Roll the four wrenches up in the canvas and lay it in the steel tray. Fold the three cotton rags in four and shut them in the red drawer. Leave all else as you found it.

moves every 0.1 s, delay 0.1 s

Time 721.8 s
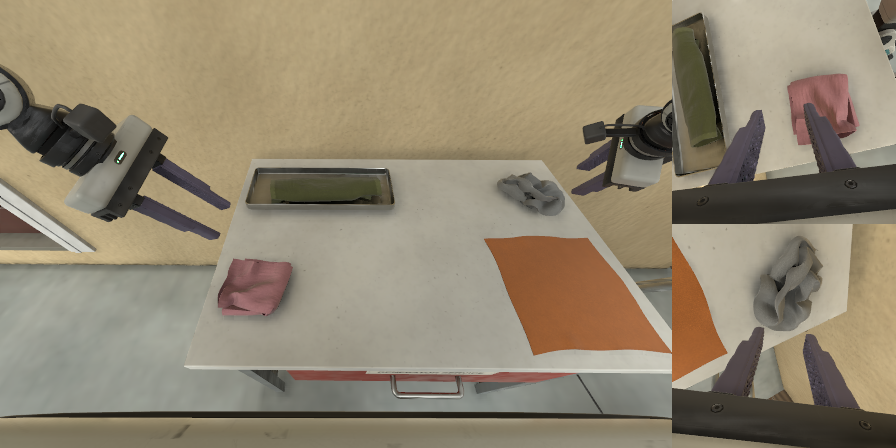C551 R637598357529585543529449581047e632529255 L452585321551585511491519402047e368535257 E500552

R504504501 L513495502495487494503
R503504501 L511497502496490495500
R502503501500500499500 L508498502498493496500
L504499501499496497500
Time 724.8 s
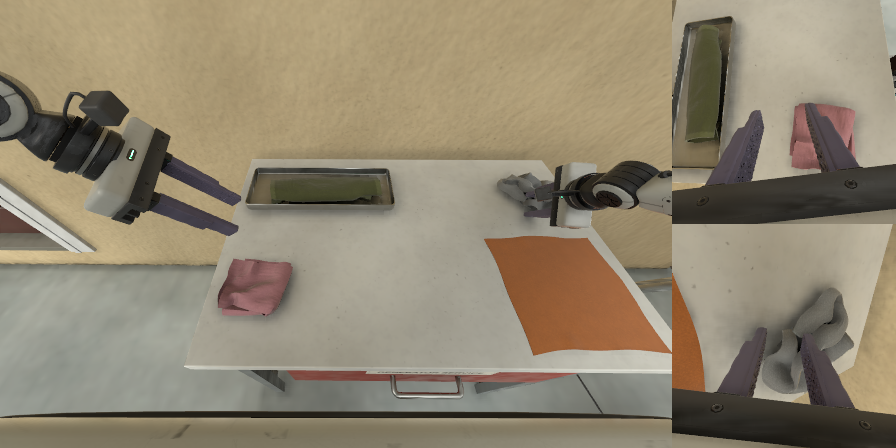C551 R629626365517581557513441580041e630537261 L458584322557580516511511401050e368535256 E500552

hold
R502501501500500500496
R503501502500500500491
R503502503
R503502503500500500486
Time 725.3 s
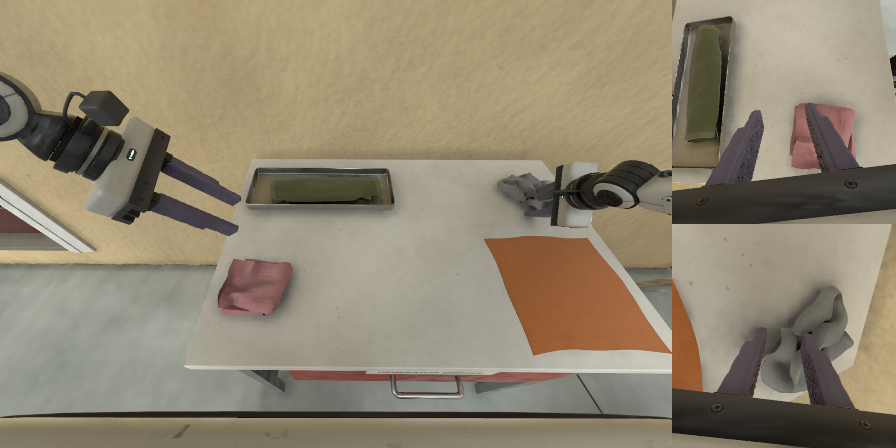C551 R630626365517581557513441580038e630537262 L458584322557580516511511401050e368535256 E500552

R503503504
R503503505500500500494
R501502505
R500501504501500500493
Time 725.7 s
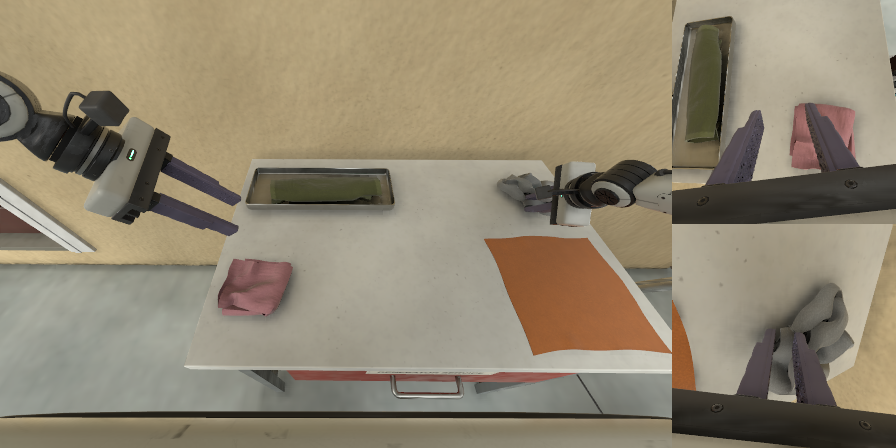C551 R631627367517581557513441580021e629537263 L458584322557580516511511401050e368535256 E500552

R500501502
R501501500500500500497
R500501499
R500500498
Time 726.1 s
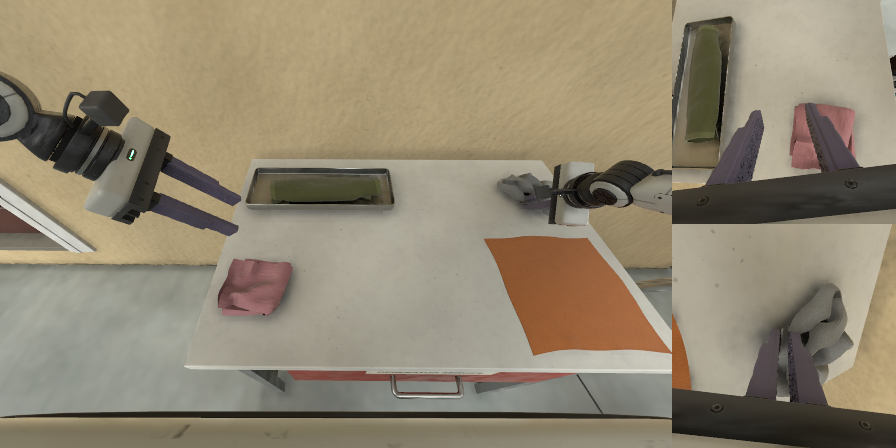C551 R631628368517580557513441580011e629538264 L458584322557580516511511401050e368535256 E500552

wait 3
R500500500500500500497
R500500500500500500497
R500500500500500500497
R500500500500500500497
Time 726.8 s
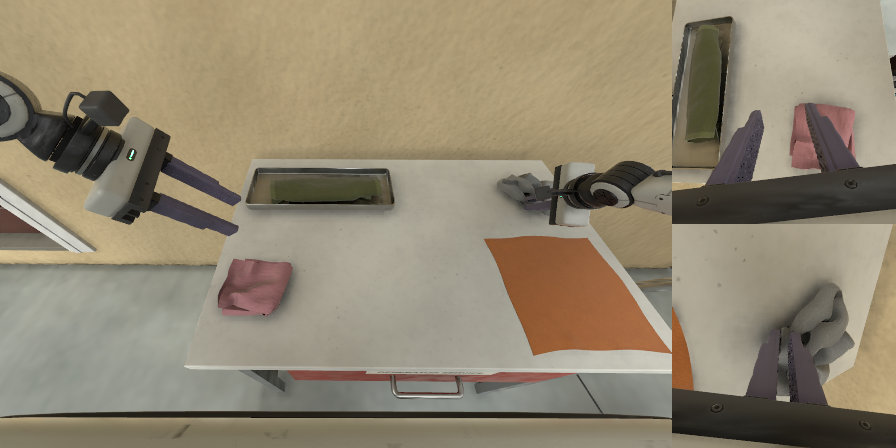C551 R631628367517580557513441580011e629538263 L458584322557580516511511401050e368535256 E500552

R500500500500500500497
hold
R500500500500500500495
hold
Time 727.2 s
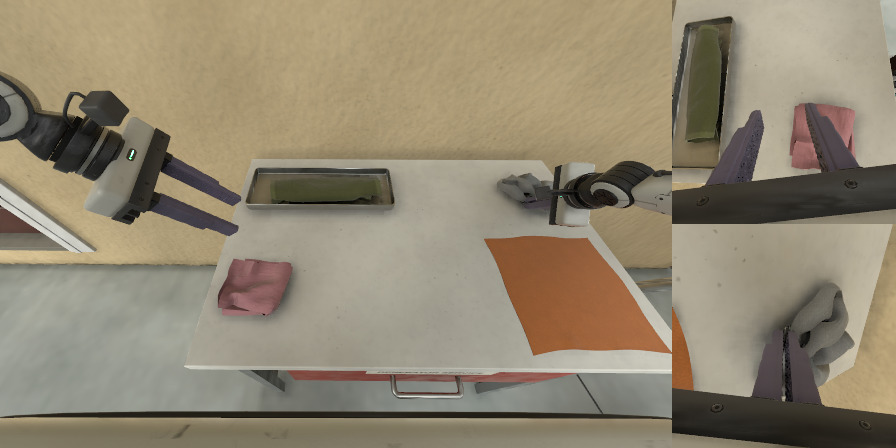C551 R631628367517580557513441580002e629538263 L458584322557580516511511401050e368535256 E500552

hold
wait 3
R499497499
R499493498
R499488498
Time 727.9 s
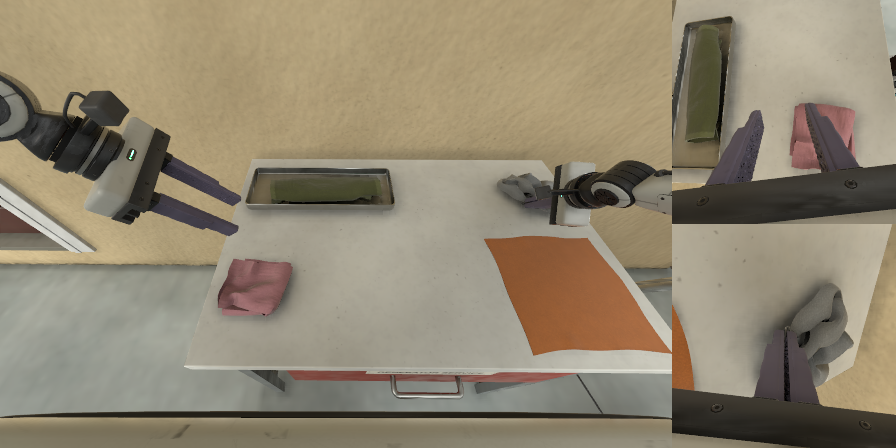C551 R631626367517580557513441580002e629537262 L458584322557580516511511401050e368535256 E500552

R498485498
R498484496
R498483496
R498483495
